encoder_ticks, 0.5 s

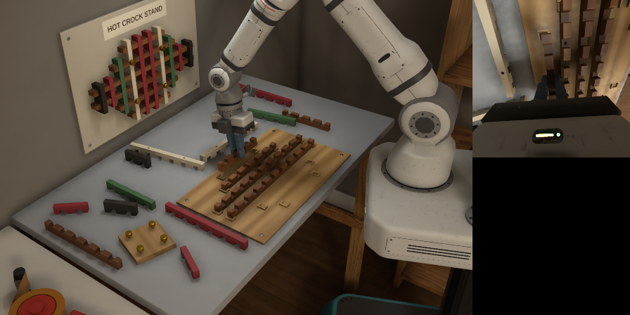R joints 12 38 110 3 41 -81, 519 -93 852, -15 7 -99, -90 39 17, 13. Torso joints 504. Base. Camera 238 1113 1671, 19 -81 -56, -98 -22 -2
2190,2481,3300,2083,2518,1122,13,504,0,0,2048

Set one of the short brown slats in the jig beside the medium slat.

2194,2505,3297,2093,2499,1109,0,505,0,0,2048
